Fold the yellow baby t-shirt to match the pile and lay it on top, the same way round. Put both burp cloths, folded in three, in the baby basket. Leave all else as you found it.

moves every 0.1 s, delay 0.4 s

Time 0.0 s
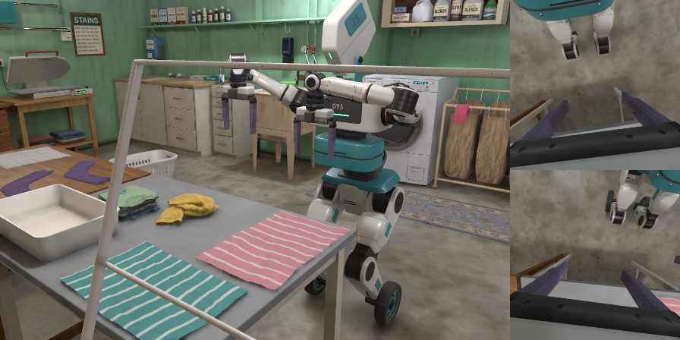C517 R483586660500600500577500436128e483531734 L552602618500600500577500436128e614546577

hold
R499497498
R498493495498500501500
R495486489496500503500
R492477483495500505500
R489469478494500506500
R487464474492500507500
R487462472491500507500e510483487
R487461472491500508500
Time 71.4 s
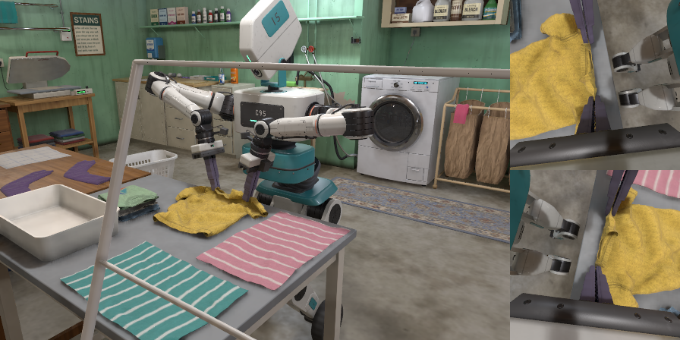C517 R462631611518596479443493418003e401540676 L491631586476596514564505577003e570555536

R508502510513504493527 L508502509508500489517
R512499514512502493500e500503494 L512499513508500491500
R514496516509500494503e500500498 L514496517508500493503
R511486512504500496500e501496504 L512487514505500496500
R506477507501499499500 L507478509
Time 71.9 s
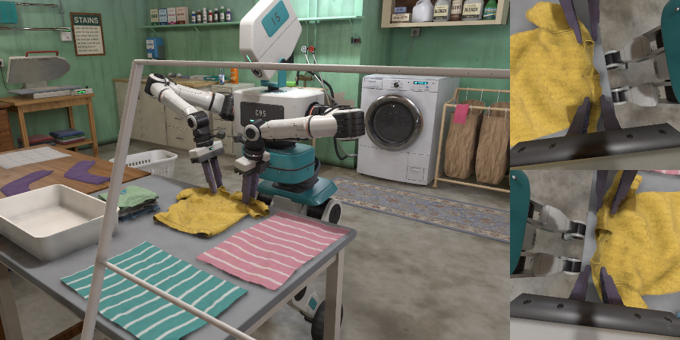C517 R464632614525597497437514424032e401542670 L493633589493597524563486576031e563556536

R501476503499497501500 L504475504499498500500e504483503
R498478500497495502500 L501477499497495500503
R496480498495493503500 L499480495497493500500
R495481497495492504503 L498481493497492501500
R493481496495491505500 L498481490496492501500
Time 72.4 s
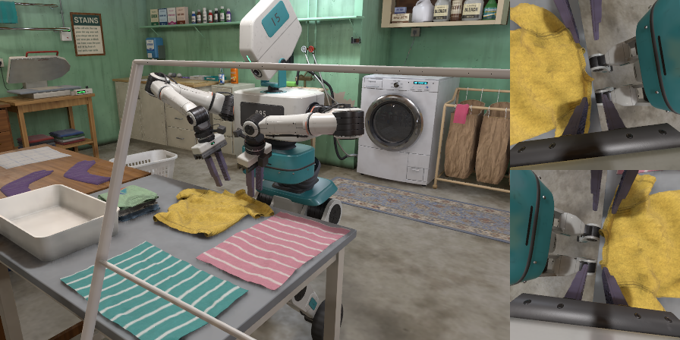C517 R469624620530595504439523424035e402539672 L498624595498595530561477576034e564553537

R490482494495491505504 L498482487496492501500
R488483493494492504500 L497482484496491501500
R487483492494492504500 L496483481496491501503
R484483490495492505500e502493507 L496484478496492501500
R482484489495492505500e502494506 L495484475496492501500
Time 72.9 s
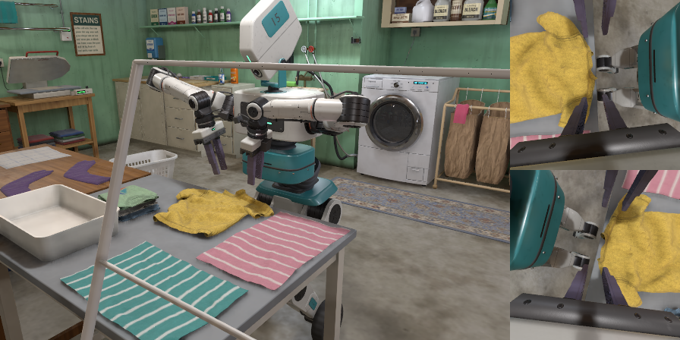C517 R465613618522597499450510414039e404535676 L498613590493597523549483585037e568546538

R483486489495492504500e500498505 L494486475496493501500
R484489490496493503500e500499504 L493489477496494501500
R488493492497496502500 L495493483498496500500
R493496495498498502500 L497496489499497500500
R497498498 L499498495
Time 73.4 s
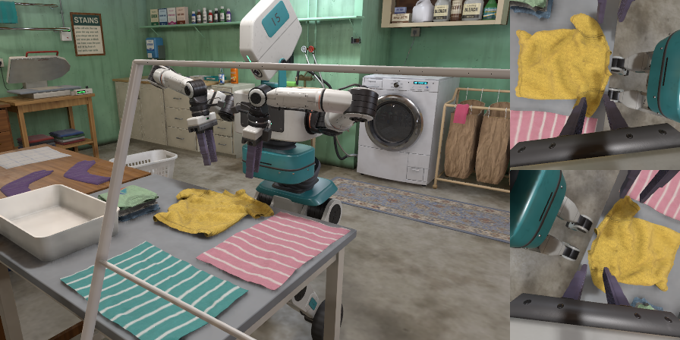C517 R457604612515598491464497407039e404533680 L495604578488598514536491593040e573542540

hold
R500500500
hold
R500500500500499500500 L499500499
R502500499500498500500 L498500496499498500500
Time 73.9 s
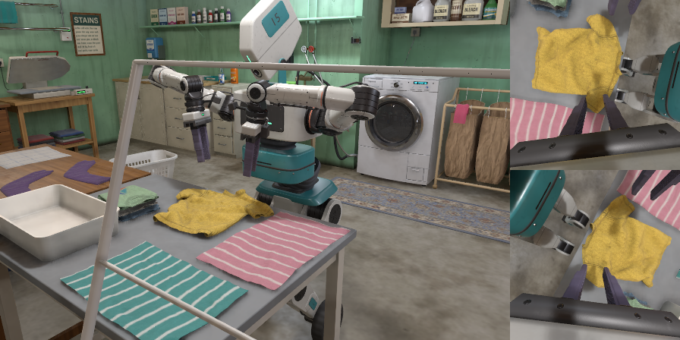C517 R453602610513598489468493405039e404532681 L494602572487599511531493595040e574541540

R504500497500496501500 L496501492499496499500
R509501494500492501500 L493501485500492499500
R513502491500488502500 L490501478500488499500
R516502488500486503500 L488502473499484498500e493495501
R518502486500484503500 L486503471499482498500
R519504486500483502500 L485503472498482498500
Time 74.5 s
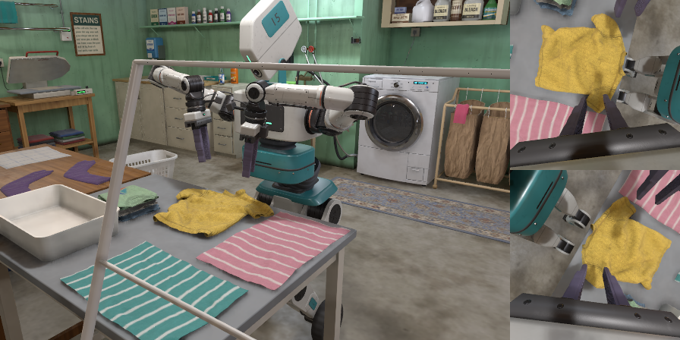C517 R455602608513599490475493403039e405532678 L492602568487599510524494597040e572541540

R519505485499483502500 L485504473498482498500
R520505484499483503500 L485504474499482498500
R521505482499484503497 L486505475499482498500
R521506482499484503500e516499472 L486506477498482498500
R521506482499483503500e518500472 L486507479498483498500
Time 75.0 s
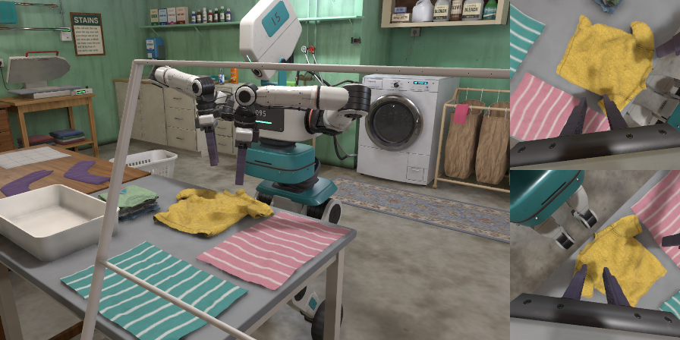C517 R465604601510599493506492400039e409531662 L485604553489599504491495599040e566540540

R522506480500483502500e519503471 L486507481499483499500
R524508478500483502500 L485508482499483499497
R528509475500482502500 L483509483499483499500
R531510472500482502500 L482511483499483500500
R532513469501482502500 L483514484499484500500
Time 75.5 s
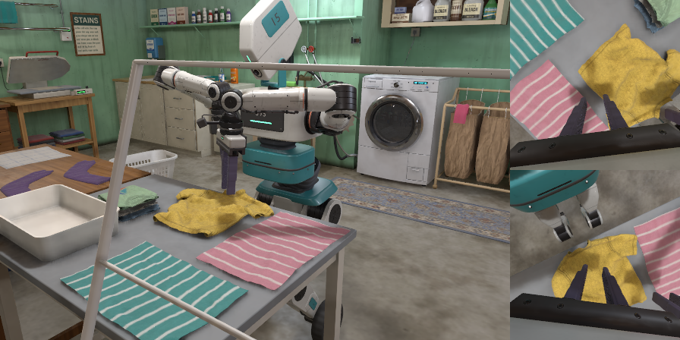C517 R477607591506600496538493408036e419531646 L477607540493600500458497591040e557540541

R531515469501482502497 L483516485499484500500e480504504
R528516473500482502500 L484518487499484500500
R523518477499483502500 L487519490499484500500
R517521483500483502500 L491522493499484500500
R510523489500485502500 L494524495499486500500
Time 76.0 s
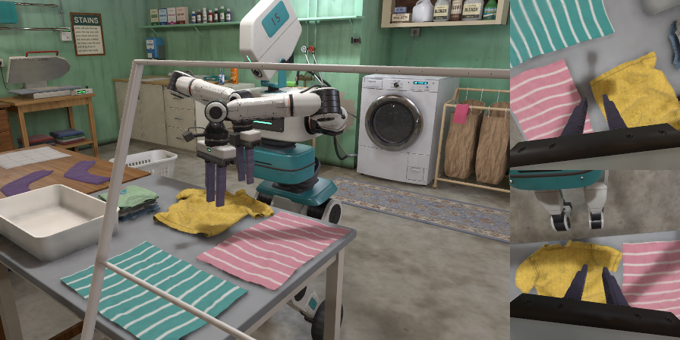C517 R495613575503600500568498427036e437538626 L468614531495600497431499572037e545543543

R504527495499491501500 L497525498499491500500
R501529498499497500500 L499525500
R500523500 L500521500
R500514500 L500513500
R500507500 L500506501
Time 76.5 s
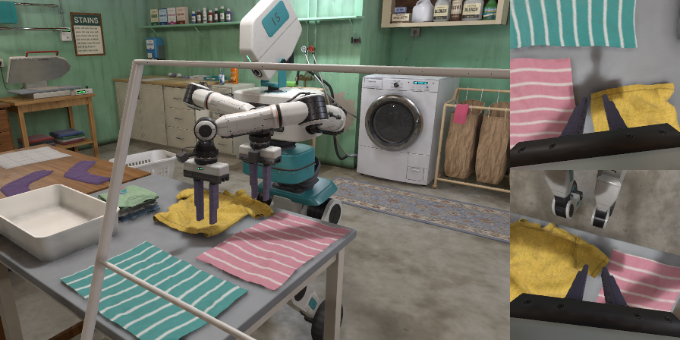C517 R503626567499600501586501449033e449547618 L463627527497600494414501551037e538548543

R500502500e501498500
Re501495501
hold
hold
hold
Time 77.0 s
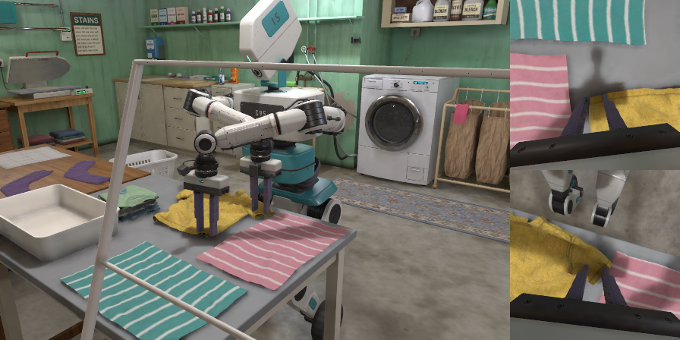C517 R503633567500600500586500449033e449550617 L463633528497600494414501551037e538551543

R500501500 L500501500
R500503500 L500503500
R500504500 L500504500
R500503500 L500503500
R500503500 L500503500
R500503500 L500504500
R500503500 L500504500
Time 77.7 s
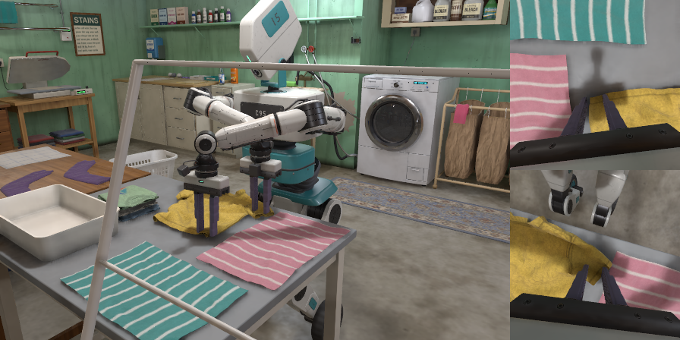C517 R503634567500600500586500449033e449550617 L463634528497600494414501551037e538552543

R500503500 L500503500500500500497
R500503500 L500502500500500500496
R500503500500500500490 L500502500500500500490
R499503500 L499502501500500500490
R498503501500500500490 L498502501500500500490
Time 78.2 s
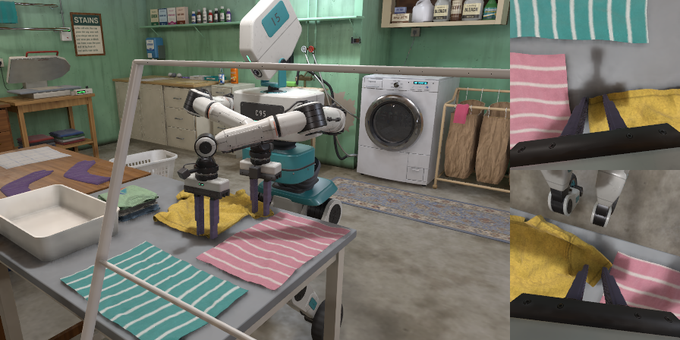C517 R503636567500600500586500449033e449551617 L463636528497600494414501551037e538553542

R497503502 L497503502500500500490
R496503502 L497503502500500500492
R496503502501500501490 L497503502500500500494
R495503502501500501490 L497504502
R497504502500500500494
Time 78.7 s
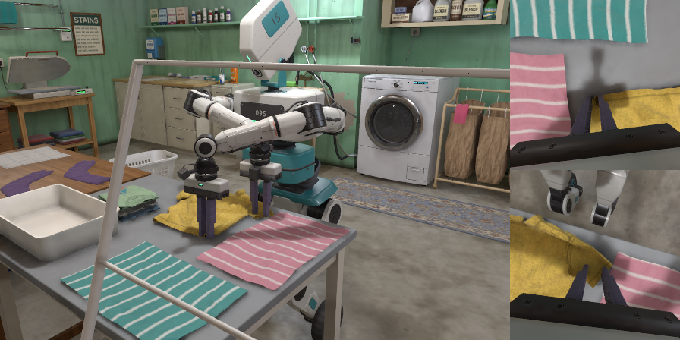C517 R503636568500600500586500449024e448551617 L462636528497600494414500551013e537553543

R497504501500500500494
hold
hold
R498501501 L500503500
R498497501500500500500 L499501501500500499500
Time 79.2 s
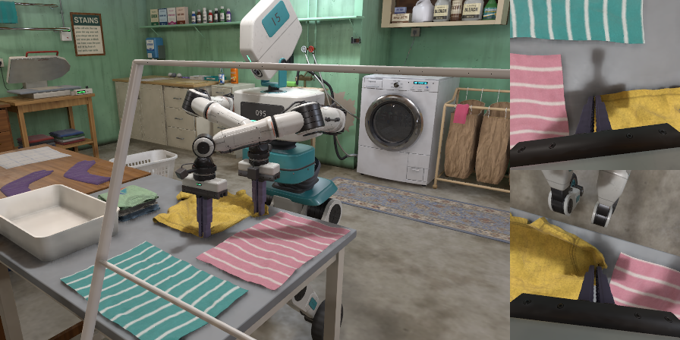C517 R501636568500600499586499449005e447551617 L461636529497600494414500551005e536553543

R497491501499500498500 L499498501498500498500
R496485502499501497500 L499495501497500498500
R495482503498501496500 L498492501497500498500
R493481504498500495500 L498490501496499497500
R491482505497500495500 L496490502496499497500
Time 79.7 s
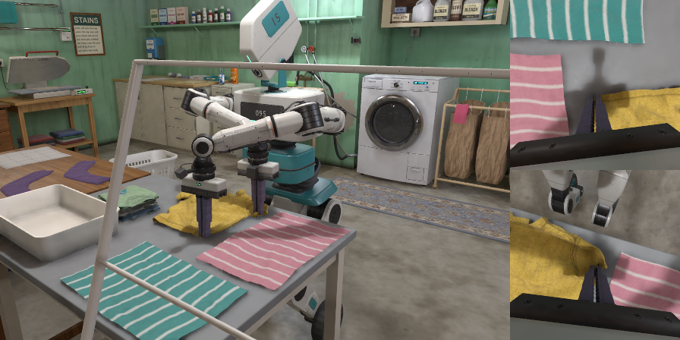C517 R501634569501600499586498449005e445550618 L461636529498600492414502551005e535552544

R489483507497500495500 L495491503496500497500
R487485508498500495500 L495493504496500497500
R485487509498500496500 L494494503496499497500
R485490510498500496500 L493495503496499497495
R484491510497500496500 L493495504496499498500
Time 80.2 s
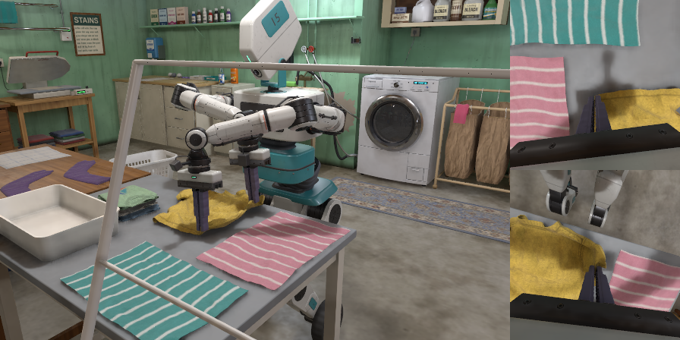C517 R496624571510599494585488449005e434546625 L459631530503599486414510550005e530549547

R483493510497500496500 L494496505496499498500
R482495511498500496500 L493498505497500497500
R482498511498500495500 L493499504497500497500
R482500511498500495500e479505524 L493500504496499497500
R483502512498500496500e481505524 L493500505496499498500
